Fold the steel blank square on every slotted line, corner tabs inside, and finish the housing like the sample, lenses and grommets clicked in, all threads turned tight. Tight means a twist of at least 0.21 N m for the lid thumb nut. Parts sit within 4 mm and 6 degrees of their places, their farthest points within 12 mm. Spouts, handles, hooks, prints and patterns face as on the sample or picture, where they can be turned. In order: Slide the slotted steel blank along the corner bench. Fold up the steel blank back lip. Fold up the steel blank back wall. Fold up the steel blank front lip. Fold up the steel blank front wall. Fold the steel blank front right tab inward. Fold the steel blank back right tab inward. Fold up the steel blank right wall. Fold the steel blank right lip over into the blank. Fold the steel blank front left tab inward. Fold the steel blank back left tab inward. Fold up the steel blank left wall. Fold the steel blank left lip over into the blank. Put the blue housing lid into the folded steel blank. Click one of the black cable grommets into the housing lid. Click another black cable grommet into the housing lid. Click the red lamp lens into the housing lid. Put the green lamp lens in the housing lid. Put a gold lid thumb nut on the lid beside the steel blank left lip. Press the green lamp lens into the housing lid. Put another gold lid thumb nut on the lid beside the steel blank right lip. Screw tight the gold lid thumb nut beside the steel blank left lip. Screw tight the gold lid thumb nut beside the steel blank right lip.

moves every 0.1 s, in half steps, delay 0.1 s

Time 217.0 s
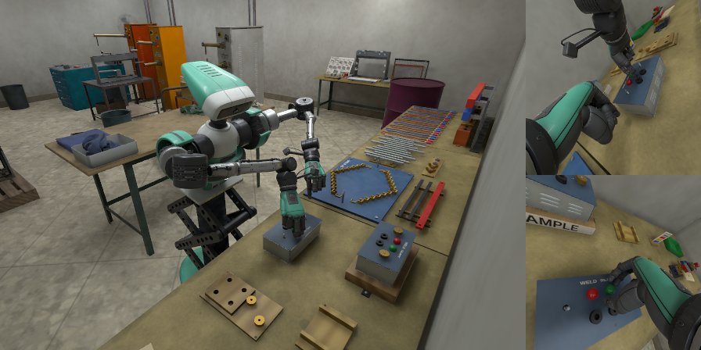C529 R526661445499600503520504402028t514526624i523569626m506567625r490542560l478540555e448594429 L543655487499594466501534594000t521456580i517453624m506456575r490460566l478461560e552602609

R489456483500484500500t500495500i500504500m500506500r500500502l500499502
R481476471500470500500t501495500l501499503e446488482
R476492462500464500500r500500502l501499503
R477496460500462497500r500500502
R478500461500462497500m500501500l500500502
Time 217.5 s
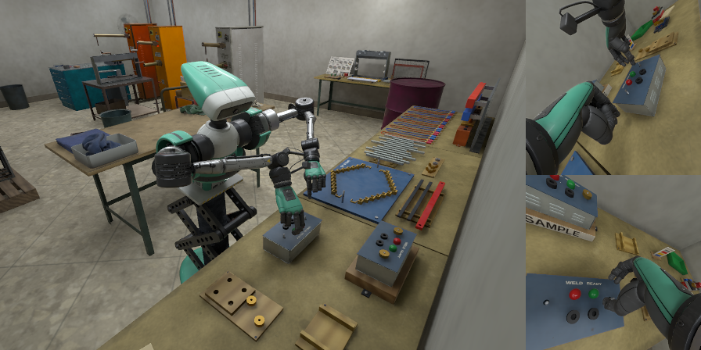C529 R522653439498600503540503408037t515521624i523573626m506573625r490542563l479539558e437591425 L543655487499594466501534594000t521456580i517453624m506456575r490460566l478461560e552603609

R476500462500462500500r500500502 L497498497
R476500462500462500500 L488498476
R475498461499460498500r500499501 L476496450497500500500
R475500461499460498500 L467496423496502498500
R477500460502462499500r500499501 L460494408494500499500
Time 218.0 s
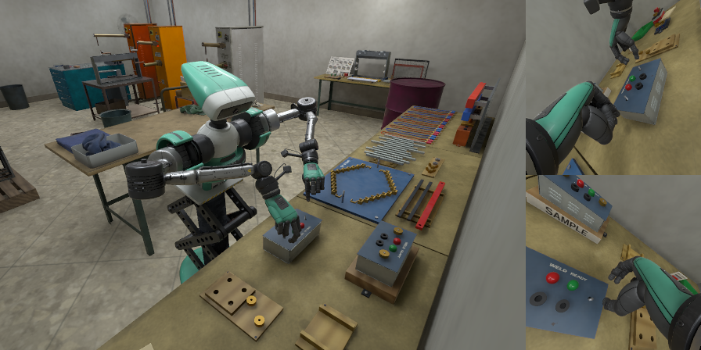C529 R516653429499600502570502428038t515521624i523573626m506574625r490541565l479539560e419597421 L540654480500593465501535593000t521456580i517453624m506456575r490460566l478461560e554601604

R478500461502462499500 L456492404493500501500
R478498461500462500500 L455490402493500501500
R476498462500462500500e453516503 L458492402492500499500
R475500461500460500500e457512505 L459494407
R475500461499460498500 L469510432494500499500
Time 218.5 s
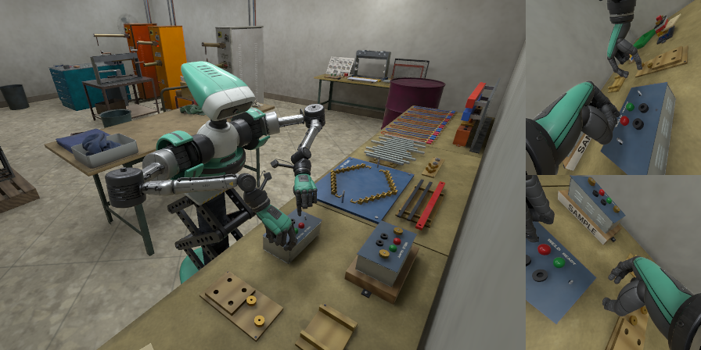C529 R510653419498600502590502456038t515520624i523573626m506574625r490540566l479539560e404602421 L528653455499592460501540592000t521456580i517453624m506456575r490460566l478461560e559603577

R476498462499462498500 L482524460
R476500462500462500500 L494522484497498500500
R476498462500460500500
R476500462500460500500 L500500500
R476498462499460498500
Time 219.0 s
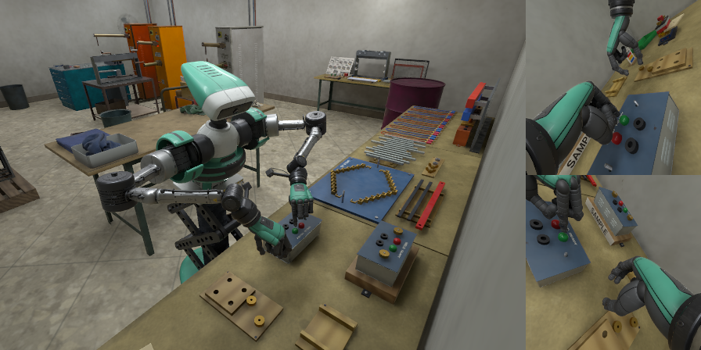C529 R503653409498600501600502491038t515520624i523573626m506574625r490540566l479539560e397606422 L525656447500591458501542591000t521456580i517453624m506456575r490460566l478461560e559608566

R476500462499460498500
R476498462499460498500
R476500462500462500500
R476500462500462500500
R476500462500460500500
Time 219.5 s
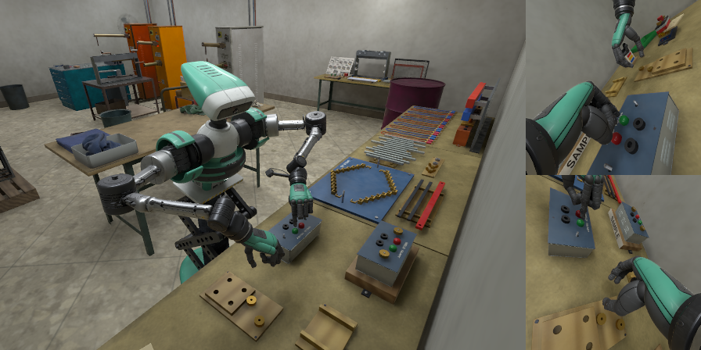C529 R497653399499600501597501525038t515520624i523573626m506574625r490540566l479539560e397608421 L525656447500591458501542591000t521456580i517453624m506456575r490460566l478461560e559608566

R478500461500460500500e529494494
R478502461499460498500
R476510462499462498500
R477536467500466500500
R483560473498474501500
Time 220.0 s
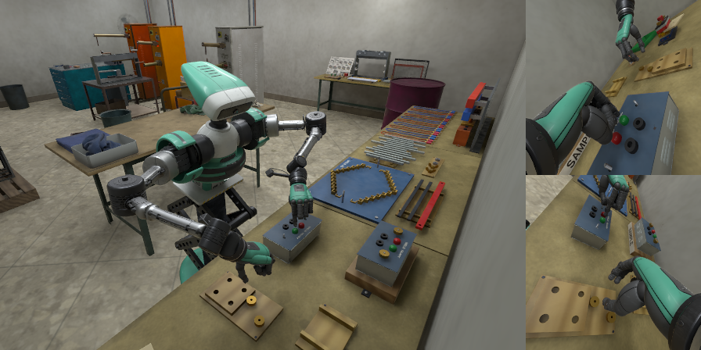C529 R491655389500600500582500557038t515520624i523573626m506574625r490540566l479539560e405608420 L525656447500591458501542591000t521456580i517453624m506456575r490460566l478461560e559608566

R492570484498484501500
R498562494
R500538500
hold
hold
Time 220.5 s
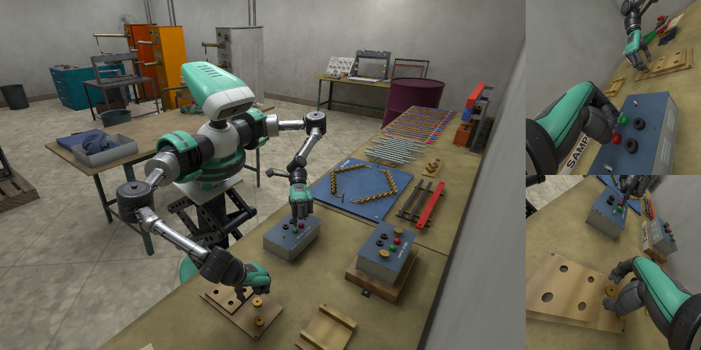C529 R489669386499600500576500565038t515520624i523573626m506574625r490540566l479539560e409613419 L525656447500591458501542591000t521456580i517453624m506456575r490460566l478461560e559608566

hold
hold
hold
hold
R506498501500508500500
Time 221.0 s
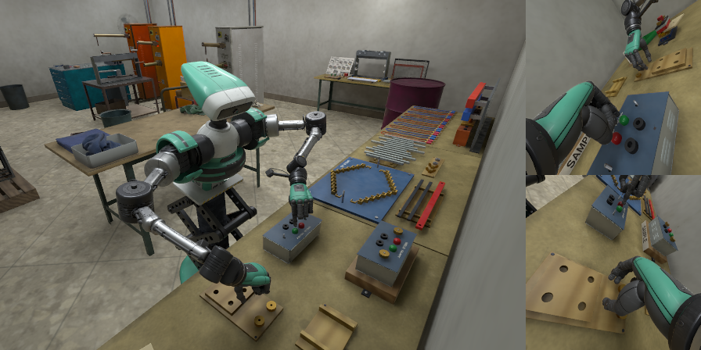C529 R489669386499600500576500565038t515520624i523573626m506574625r490540566l479539560e409613419 L525656447500591458501542591000t521456580i517453624m506456575r490460566l478461560e559608566

R513500497500518500500
R519500495500528500500e491492502
R523500494500536500500
R526498494499540498500
R528498493499540498500
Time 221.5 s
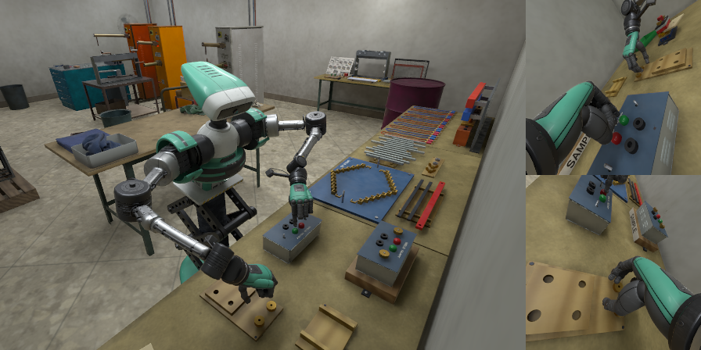C529 R493669385499600500589501546038t515520624i523573626m506574625r490540566l479539560e408612419 L525656447500591458501542591000t521456580i517453624m506456575r490460566l478461560e559608566

R526498491500540500500
R526500491500540500500
R526500494499538498500
R523498494499534498500
R519498495500526500500e501490502
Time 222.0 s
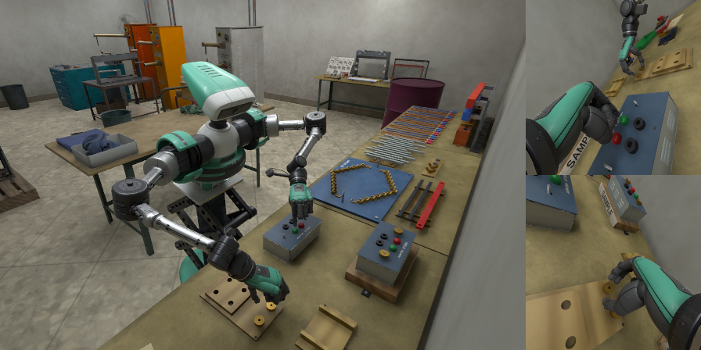C529 R500669382500600500599500513038t515520624i523573626m506574625r490540566l479539560e406611419 L525656447500591458501542591000t521456580i517453624m506456575r490460566l478461560e559608566

R513498497500518500500e501488502
R507500499500510500500
hold
hold
hold
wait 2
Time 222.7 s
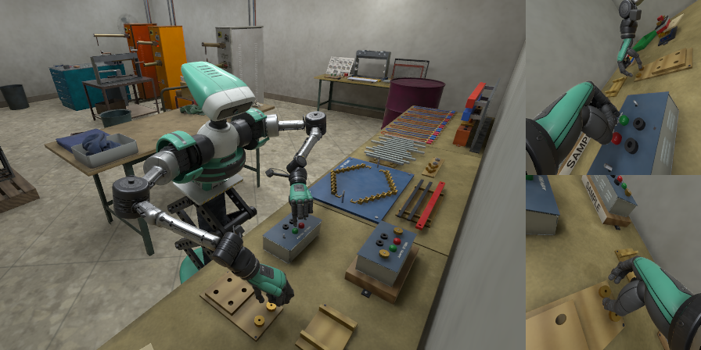C529 R503669382500600500600500501038t515520624i523573626m506574625r490540566l479539560e407610419 L525656447500591458501542591000t521456580i517453624m506456575r490460566l478461560e559608566

hold
R499512498 L500510500
R499526498 L501518502e501506502
R500534500 L498520501
R500530500t500502500i500496500m500498500 L500514500
R500516500t500508500i500491500m500492500 L500516500
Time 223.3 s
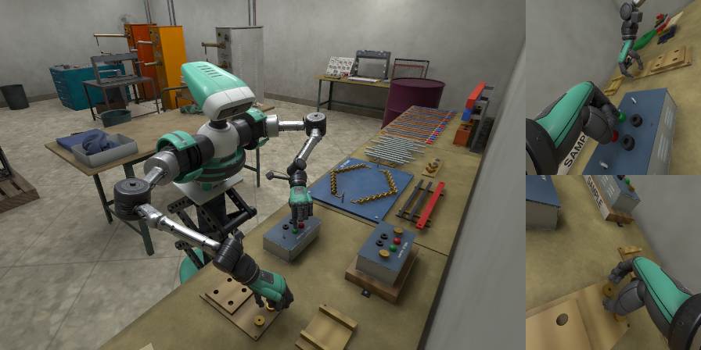C529 R503674382500600500600500501038t515521624i523573626m506573625r490540566l479539560e407611419 L525659447500591458501542591000t521456580i517453624m506456575r490460566l478461560e559609566

R500506500t500511500i500488500m500488500 L501518502
Rt500510500i500494500m500490500 L501524502
Rt500498500m500495500 L500528500
Rt500503499i500496499m500500499 L502530499
Rt501508497i499494498m500498498r500500498l500500498 L502524499
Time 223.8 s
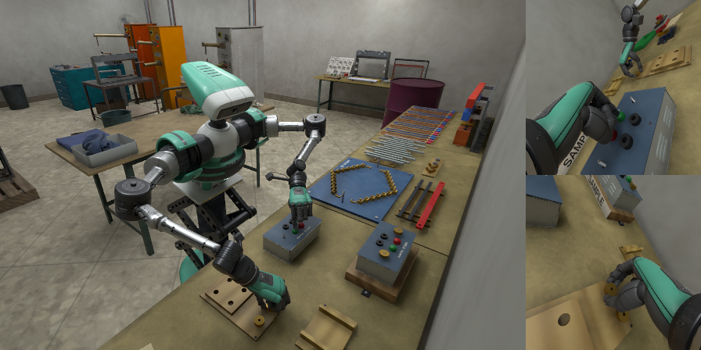C529 R503675382500600500600500501023t515526625i524564626m506563626r490540566l479539560e408612419 L525660447500590456501544590000t521456580i517451625m506456575r490460566l478461560e560611566

Rt501514497i499494498m500497498r500500497l501500497 L502502499
R502498499t501512497i499494498 L503480500
R502488499i499493498m500496499r500500497l501501497 L507462515503500500500
R500474500r499500497 L515454537503500500500e499454543
R498456501l500500498 L528472568504500499500e498458569
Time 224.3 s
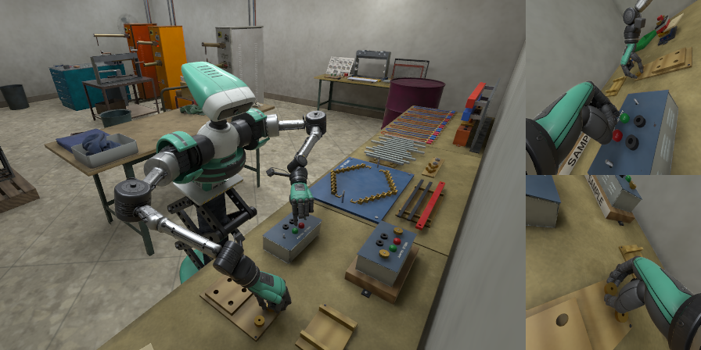C529 R503675381500600501600500501020t515528624i524563626m506564625r491540562l479540556e408612419 L526655449500591458501542591000t521456580i517453624m506456575r490460566l478461560e560608568

R500442503r500500497l500500498 L537492589506500501500
R502422506 L542504598506500501500
R506408513t502511497r500501497l500501498 L544508596506500501500
R517422543e497470503 L543508595507502499500e478488599
R530448577e495474504 L540506592508502501500e470490592
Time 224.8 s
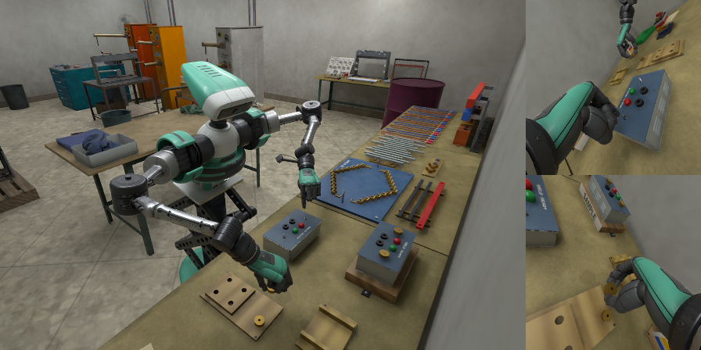C529 R504656383500600500600500501020t515528624i524563626m506564625r490541558l479541553e406607420 L536654472500593462501538593000t521456580i517453624m506456575r490460566l478461560e558602591

R538476599500498500500r500501499l500501498e500482503 L534504578506500501500e470500580
R540494604500496500500e507486502 L525504558e476514559
R542504606 L513504531503500500500e487514532
R543504605500498500500r499501499
R543502605500498500500
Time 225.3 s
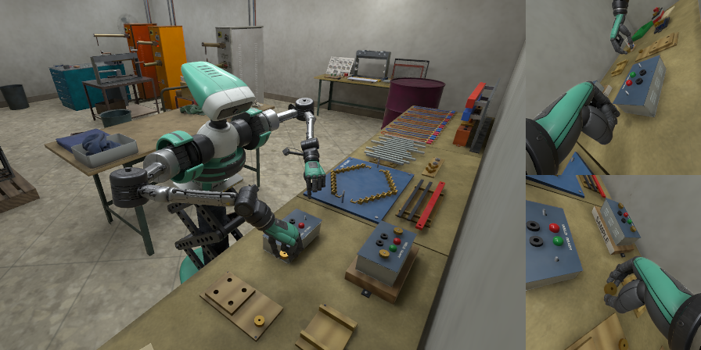C529 R514652409500600500600500503020t515528624i524563626m506563625r490542557l478542551e407602420 L543655487500594465501535594000t521456580i517453624m506456575r490460566l478461560e552603609

R543500605e538478502
R543500608502496499500e545474504
R543502608
R542504606500498500500
R542502606500498500500
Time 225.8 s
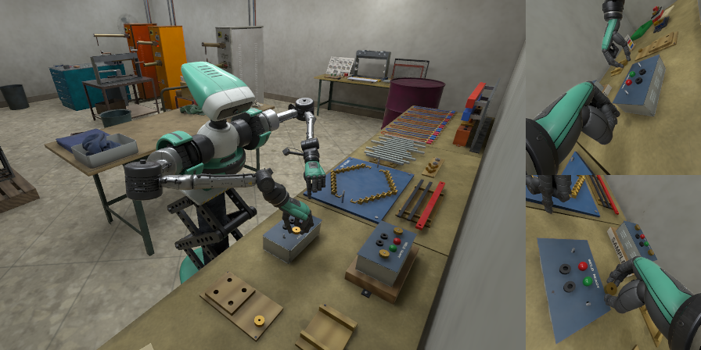C529 R526653437500600500600500505020t515528624i524563626m506563625r490542556l478542551e418597421 L543655487500594466501534594000t521456580i517453624m506456575r490460566l478461560e552603609

R542502606e569472518
R541502602500498500500e569474520
R531508581500498500500e557484518
R521518556502498499500e540492514
R510514528e521500506
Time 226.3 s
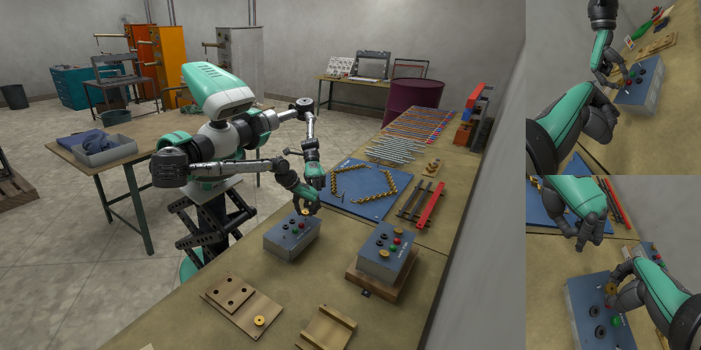C529 R536654461499600500600501507020t515528624i524563626m506563625r490542556l478542551e435591425 L543655487500594466501534594000t521456580i517453624m506456575r490460566l478461560e552603609

Re506504501
hold
hold
hold
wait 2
R499502498
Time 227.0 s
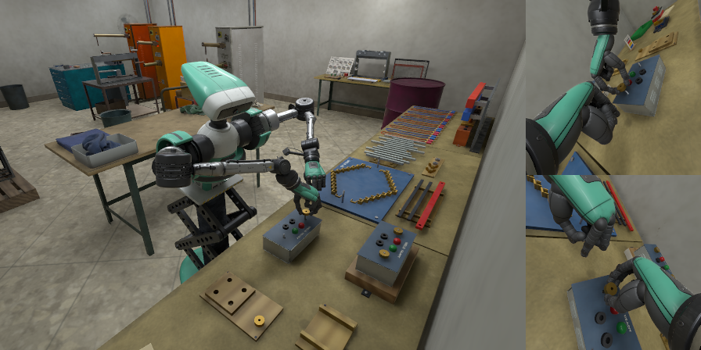C529 R537656464500600500600500507020t515528624i524563626m506563625r490542556l478542551e437591425 L543655487500594466501534594000t521456580i517453624m506456575r490460566l478461560e552603609

R497504500
R498506501
R498508501
R498510501
R498508501
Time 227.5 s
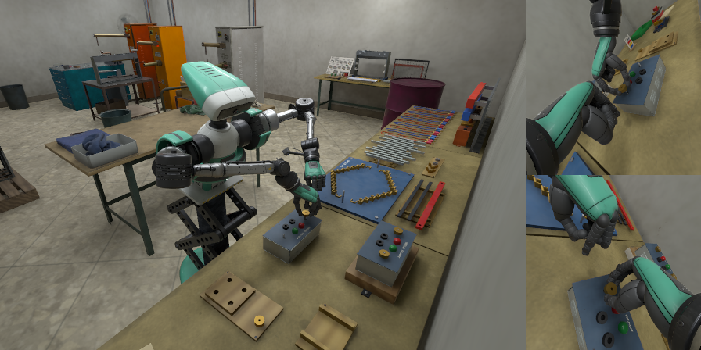C529 R537657464500600500600500507020t515528624i524563626m506563625r490542556l478542551e437592425 L543655487500594466501534594000t521456580i517453624m506456575r490460566l478461560e552603609

R500504500
hold
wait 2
R500504500
R500508500
R500510500
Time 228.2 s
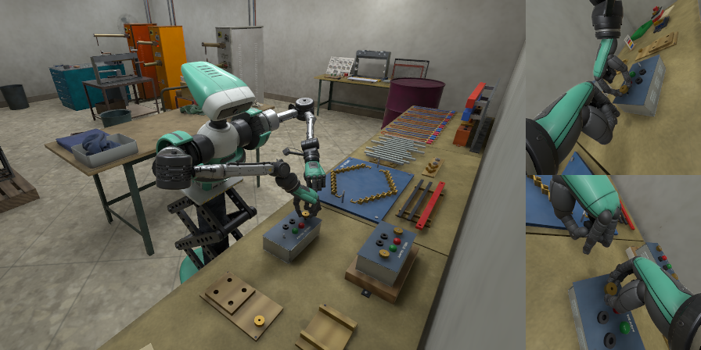C529 R537659464500600500600500507020t515528624i524563626m506563625r490542556l478542551e438593425 L543655487500594466501534594000t521456580i517453624m506456575r490460566l478461560e552603609

R500510500t501508498i499495498
Rt500503500i500498500m500499500
Rt500499500i500501500m500501500
Ri500502500m500502500
Rt500499500i500502500m500503500
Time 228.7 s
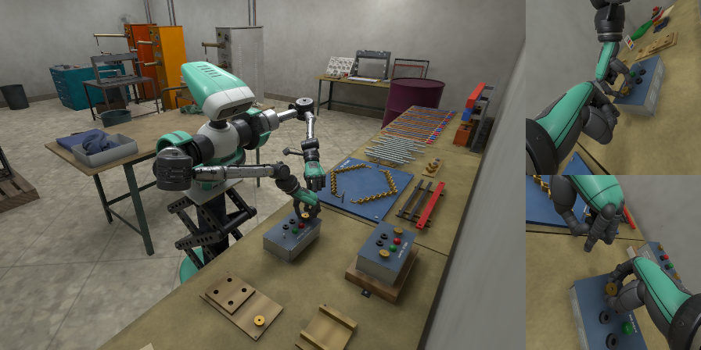C529 R537660464500600500600500507023t515526624i524564626m506564625r490542556l478542551e438593425 L543655487500594466501534594000t521456580i517453624m506456575r490460566l478461560e552603609

Rt500498500i500503500m500503500
Rt500495500i500506500m500506500r500499501l500499501
Rr501497503
Rt500498500r500499506l500499504
Rr500499505l501499503
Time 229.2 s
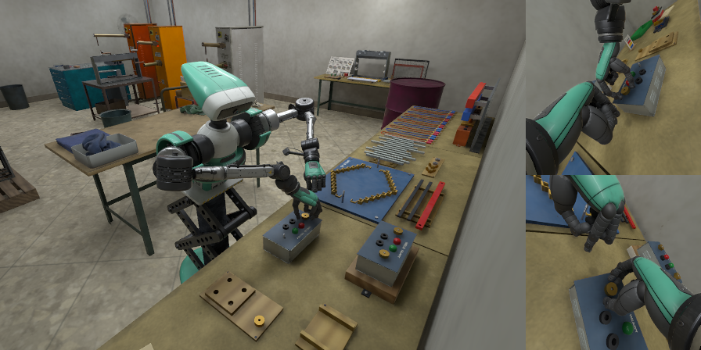C529 R537661464500600500600500507034t515522624i524571626m506570625r490540558l478541552e438593425 L543655487500594466501534594000t521456580i517453624m506456575r490460566l478461560e552603609

R500494500t500499500i500502500m500503500l501499506
R497472497r500500502
R493452488r500500502l500499504e483482501
R478460455t500499500r500500502l500500502e461488494
R465480420500502500500r500500502 L497498497
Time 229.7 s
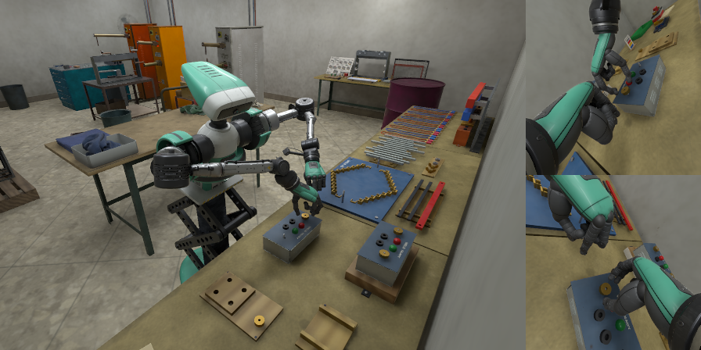C529 R536654462500600500600500508037t515521624i524573626m507574625r490540564l478539559e436592425 L543655487500594466501534594000t521456580i517453624m506456575r490460566l478461560e552603609

R455496399r500500502 L488498476
R453500393 L478496448497500500500
R454502392498502501500e433522488 L468496425
R456500394 L458494410494500499500
R455498397500502500500 L456492404493500501500
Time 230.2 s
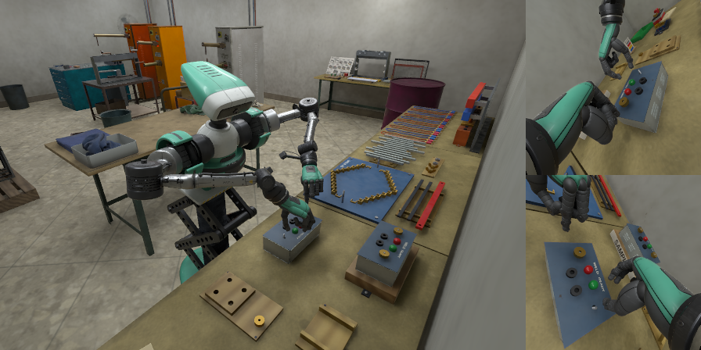C529 R524653435500600500600500506038t515521624i524573626m506574625r490540566l478539560e418597421 L538654475500593465501535593000t521456580i517453624m506456575r490460566l478461560e556600599

R454498398 L455492402492500499500
R454500395500504500500 L458492402492500499500
R454498395e467514501 L459494407493500501500e504518405
R455500397e476510502 L469510432494500499500e499520428
R455498397498502501500e483510501 L482526460
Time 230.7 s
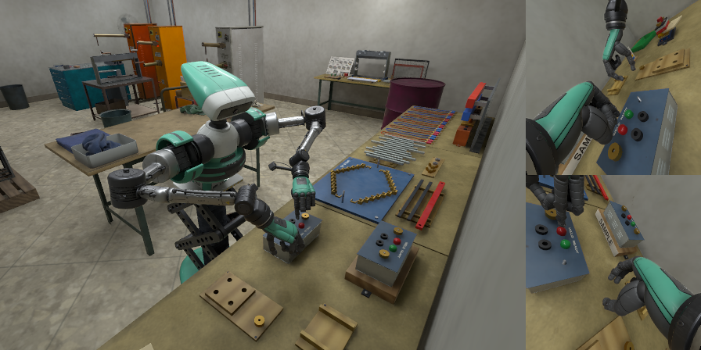C529 R512653408500600500600500503038t515521624i524573626m506574625r490540566l478539560e406603420 L526653450499591459501541591000t521456580i517453624m506456575r490460566l478461560e559603572

R454498398e486510502 L494520484
R454500398498502501500e494510499
R455498397500502500500e506508498
R456506401500502500500e515506496
R465532417500502500500
